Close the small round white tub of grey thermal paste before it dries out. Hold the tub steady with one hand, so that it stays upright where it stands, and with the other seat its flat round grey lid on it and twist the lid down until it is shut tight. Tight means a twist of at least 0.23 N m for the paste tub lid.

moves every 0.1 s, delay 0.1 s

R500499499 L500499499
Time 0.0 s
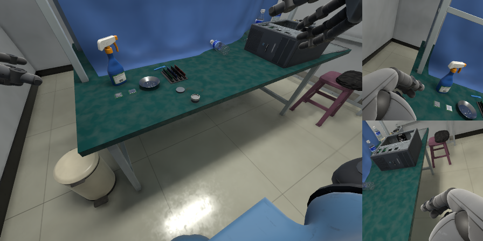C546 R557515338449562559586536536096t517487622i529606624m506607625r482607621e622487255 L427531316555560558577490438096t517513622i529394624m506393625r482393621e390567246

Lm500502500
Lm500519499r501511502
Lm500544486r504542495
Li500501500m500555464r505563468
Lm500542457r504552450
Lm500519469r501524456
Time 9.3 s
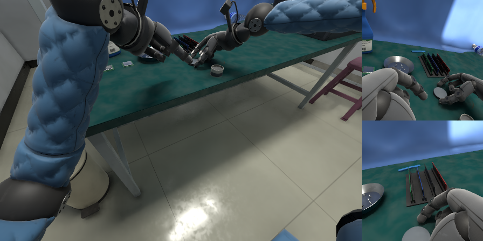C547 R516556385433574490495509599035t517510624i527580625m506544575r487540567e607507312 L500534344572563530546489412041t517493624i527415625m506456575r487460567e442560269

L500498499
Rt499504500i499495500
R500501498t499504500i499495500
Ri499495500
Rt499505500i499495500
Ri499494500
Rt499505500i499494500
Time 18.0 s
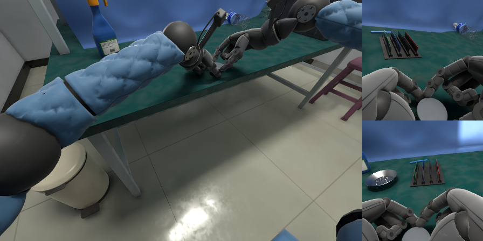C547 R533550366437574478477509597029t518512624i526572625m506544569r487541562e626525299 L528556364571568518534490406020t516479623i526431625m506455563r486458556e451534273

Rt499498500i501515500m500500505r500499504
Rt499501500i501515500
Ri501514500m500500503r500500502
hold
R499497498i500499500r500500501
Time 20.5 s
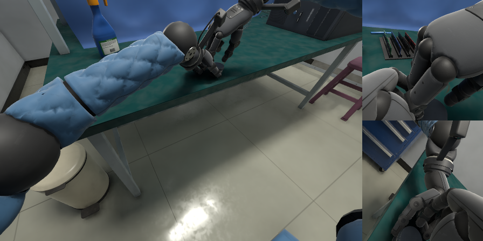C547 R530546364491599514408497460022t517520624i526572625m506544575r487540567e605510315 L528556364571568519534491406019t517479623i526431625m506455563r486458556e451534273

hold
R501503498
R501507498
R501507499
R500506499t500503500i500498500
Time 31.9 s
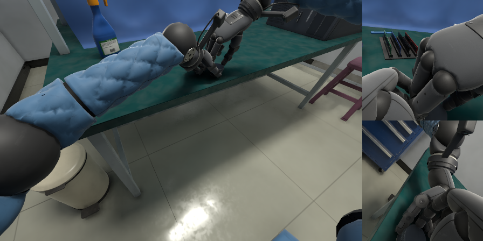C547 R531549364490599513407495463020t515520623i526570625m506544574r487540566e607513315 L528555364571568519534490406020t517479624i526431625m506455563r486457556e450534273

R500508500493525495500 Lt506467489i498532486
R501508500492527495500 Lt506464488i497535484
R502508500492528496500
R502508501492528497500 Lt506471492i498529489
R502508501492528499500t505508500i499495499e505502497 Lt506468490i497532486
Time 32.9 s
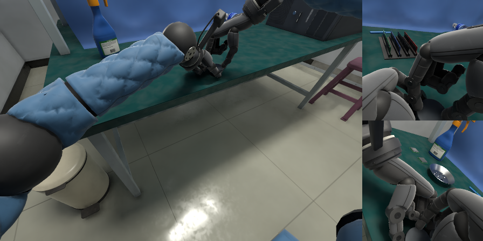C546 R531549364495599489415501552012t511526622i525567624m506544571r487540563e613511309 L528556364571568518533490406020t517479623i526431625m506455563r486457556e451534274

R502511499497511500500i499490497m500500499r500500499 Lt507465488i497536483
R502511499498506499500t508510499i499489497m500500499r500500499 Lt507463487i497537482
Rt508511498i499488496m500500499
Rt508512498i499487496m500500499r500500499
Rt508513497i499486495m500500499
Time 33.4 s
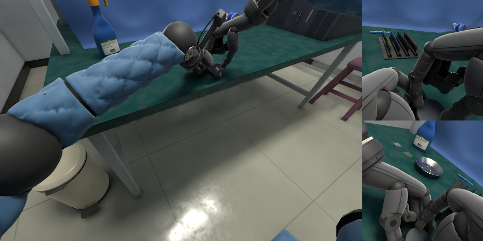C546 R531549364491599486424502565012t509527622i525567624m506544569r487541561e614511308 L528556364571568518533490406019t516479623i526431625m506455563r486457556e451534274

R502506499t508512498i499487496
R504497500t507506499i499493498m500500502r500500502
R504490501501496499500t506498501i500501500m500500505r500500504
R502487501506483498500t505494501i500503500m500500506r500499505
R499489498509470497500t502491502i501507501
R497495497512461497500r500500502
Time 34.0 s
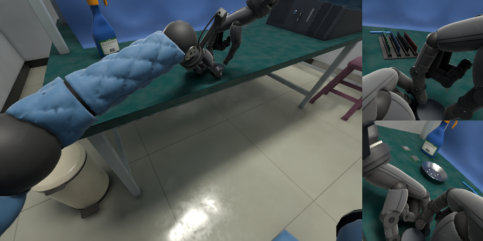C547 R532545364496599489414502550015t516525623i526569624m506543574r487540566e613510308 L528555364571568518534490406020t517479624i526431625m506455563r486457556e451534273

R497498497514456499500
R499499497514455501500
R500500497512458503500
R500504498510466504500
R500508499507477503500
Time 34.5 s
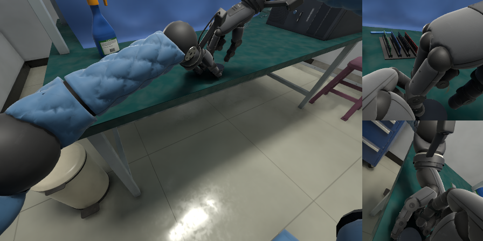C547 R531545364494599511404497473022t517520624i526573625m506544575r487540567e607511313 L528555364571568519534490406020t517479624i526431625m506455563r486457556e451534273

R500511499503489501500
R499512498
R499511498
R500510498t500503499i499495500
hold
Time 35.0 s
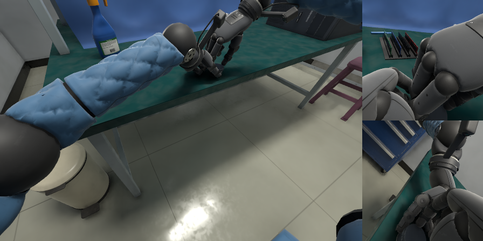C547 R531549365488598514409495459022t517519624i526572625m506544575r487540567e606513315 L528556364571568519534491406020t517479624i526431625m506455563r486457556e450535273

Rt501511498i500494499m500500499r500500499
Rm500500498r500500498
R500509499500503497500m500500497
R500509499498509496500r500500498
R500509499496516495500
R500509500495523494500
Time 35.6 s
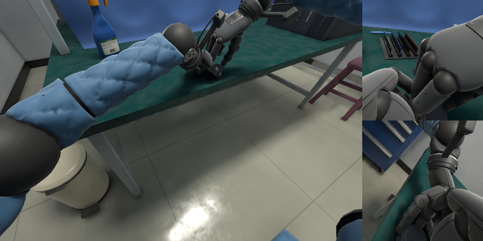C547 R531549364490599513407495464020t515520623i526570624m506544572r487540565e607513315 L528556364571568519534491406020t517479624i526431625m506455563r486457556e450535273

R500509500493527495500
R501509501492529496500e506502496 Lt506465488i497535484
R501509501492530496500e505502497
R502510500492530497500 Lt507463487i497537483
R502510501491530499500t506509500i500496500m500500499r500500499 Li497537482
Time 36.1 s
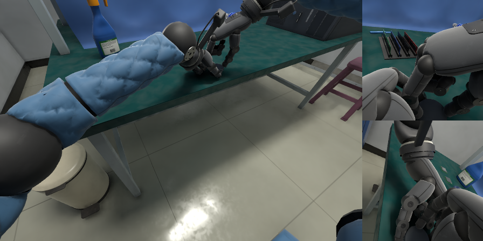C547 R531549364498600501401498511016t511523623i525568624m506544572r487540564e610513312 L528556364571568518533490406020t516479623i526431625m506455563r486457556e451534274

R502511500491529500500
R502512500493525500500t505507499i499494499m500500499
R502512499494519500500
R502512498496513500500t507508499i499492498m500500499r500501499
R502512498497507500500t508509499i499491498
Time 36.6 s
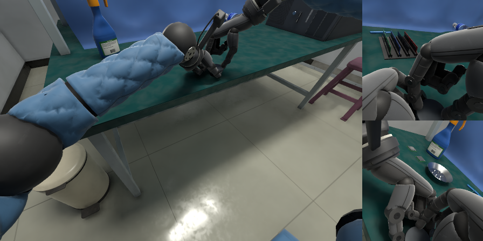C546 R531549365495599489415501553012t510528622i525568624m506544571r487540563e613512309 L528556364571568518533490406019t516479623i526431625m506455563r486457556e451535274

Rt508510499i499490498m500500498r500500499
Rt508511498i499489497r500500499
Rt509512498i499488497
R502512498499503499500t509513497i499487496r500500499
R502513498498506499500
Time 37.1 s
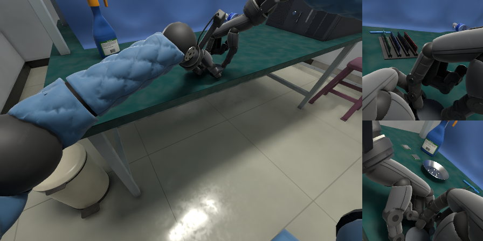C546 R531549364493599488418501557011t509528622i525568624m506544569r487541562e614512309 L528556364571568518533490406019t516478623i526431625m506455563r486457556e451534274

R502514498497510500500t509515497i499485496m500500499r500500499
R502514499495513501500t510516496i499484495
R502514499495514501500t510517496i499483495
R502515498496514500500t510518496i498482494m500500499r500501499
R502514498496511500500
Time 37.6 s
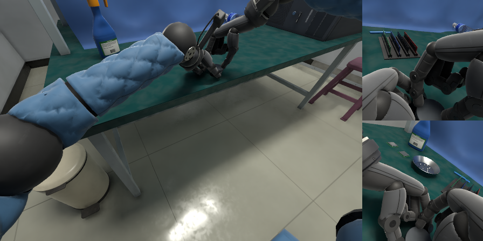C546 R531549365488598486429502570011t508529621i525568624m506544568r487541561e615512308 L528556364571568518533490406019t516478623i526431625m506455563r486457556e451535274

R502514498497506500500t511519495i498480493
Rt511520495i498479493m500501499r500500499
Rt512521494i498478492
hold
R502515499498505500500t512523493i498476491m500500499r500500499
R502515499497510501500
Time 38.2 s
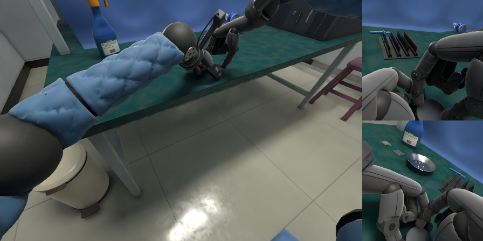C546 R531549364487598485433502574011t506529621i525568624m506545566r487542559e615512307 L528556364571568518533490406019t516478623i526431625m506455563r486457556e451535274

R502515498496515502500t513525492i498474490m500500499
R502515498495519503500
R503515499495520504500t515526492i498472489m500500499r500501499
R503515498495521504500m500500498
R502516498495520504500t516523493i498474489r500501499 Lt510465488
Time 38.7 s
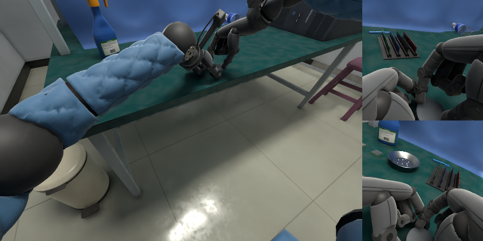C546 R531549364477596484455503589009t502531620i525568624m506545565r487542558e617512306 L528556364571568517533490406019t515477623i526430625m506455563r486457556e451535274

R502516498496518504500t517521495i498476491r500500499
R502516498497514503500t518519496i498478492
Rt517517496i498479492
R499516497498505501500t517516497i498480493
Rt517515498
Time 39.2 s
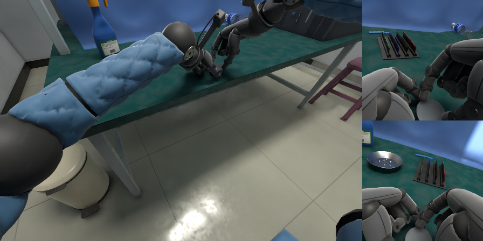C546 R531549365470594487472505596008t501532619i525568625m506545564r486543557e618513304 L528556364571568517532490406018t515477623i526430625m506455563r486457556e451535274

hold
R500513498499498499500
R501507499500489497500
R502503500501487497500t516516497 Lt506480495i498523492
R501501499501493499500 Lt500498500i500502500
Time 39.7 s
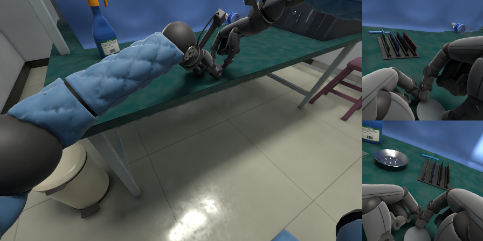C547 R532549365475595484462505592009t505531621i525569625m506545564r486543557e618512304 L528556364571568517532490406019t516478623i526430625m506455563r486457556e451534273

R501499498 Lt499501500i500499500
R500498497 Li500498500
R499496497t509517495i498480493 Lt500501500i500498500
R498493497t507508499i499489497m500499504r500499504 Lt500502500i500497500
R499489497t506496501i500499499m500498508r500500506 Lt501507500i501493500m500501504r500501503
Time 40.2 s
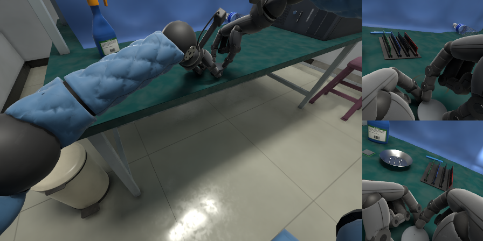C547 R533548364476596484458505591011t511529622i526569625m506545564r486543557e618512304 L528555364571568518534490406023t515480623i526427626m506455563r486457556e451534273

R500485498t504482502i501513501m500500507r500498509e496498503 Lt501512500i501489500m500500506r500501505
R501479500t501474503i502524502m500500506 Lt501515499i501489499m500500506r500501505
R504471502t500476501i502522501m500501505 Lt501510500m500500506r500500504
R507466504 L497497497t501500500i500499499m500500505r500502507
R512468507t500492500 L491492495t500501501i500496500m500501504e490493500
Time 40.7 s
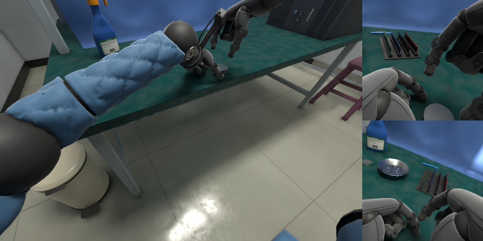C547 R534536365475596484459505591040t516508624i527587625m506544574r487540566e617509304 L528555363570569519534490406045t517496623i527415625m506456571r487458562e451534273

R516474510 L485486492t500502500i500495500e481484498
R518478512 L481479486t500503500m500500502r500500501e473477496
R518483511 L481474480m500500501e470473493
R514490508 L483474476r500500499e472474491
R509494504 L488476475e477475490
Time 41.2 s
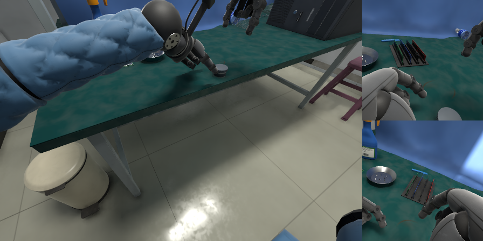C547 R543525371475595484459505591047t516503624i527589625m506544575r487540566e616506303 L520546357570568519534491407047t517497623i527410625m506456575r487460567e439523271

R503497501 L493483479e485480492
L496489487e492489495
L498495494
hold
hold
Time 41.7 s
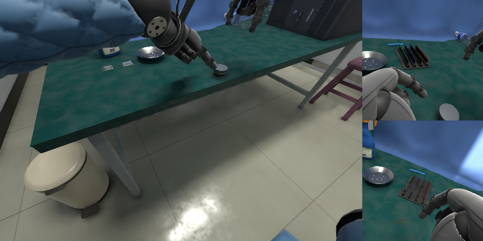C547 R545524372475596484459505591047t516503624i527589625m506544575r487540566e616505303 L517540350570568519534491406048t517497623i527410625m506456575r487460566e431513267

hold
L500498498
hold
hold
hold
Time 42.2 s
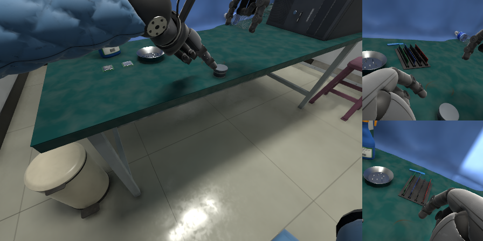C547 R545524372475596484459505591047t516503624i527589625m506544575r487540566e616505303 L517539350570568519534490406048t517497623i527410625m506456575r487460566e431513267

hold
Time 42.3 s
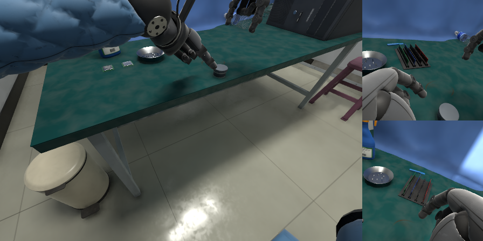C547 R545524372475596484459505591047t516503624i527589625m506544575r487540566e616505303 L517539350570568519534490406048t517497623i527410625m506456575r487460566e431513267

hold
hold
hold
hold
hold
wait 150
done
